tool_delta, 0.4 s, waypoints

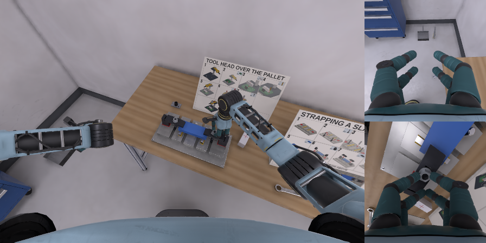R 173 673 377, 0 100 0, -18 0 98, 14, tips 18 -15 131, 19 15 131, -19 7 128, -19 -6 128. L -389 560 290, -69 65 32, 42 0 91, 30, tips 18 23 131, 19 -23 131, -19 -23 131, -19 23 131. Base. Head 0 57. Camera 1589, 0 84 54, 100 0 0

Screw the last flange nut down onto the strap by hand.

R510483501500500623486t500508497i500488496m500497499r500503499 L500500500500500500499i500500500m500500500r500500500 B500500500
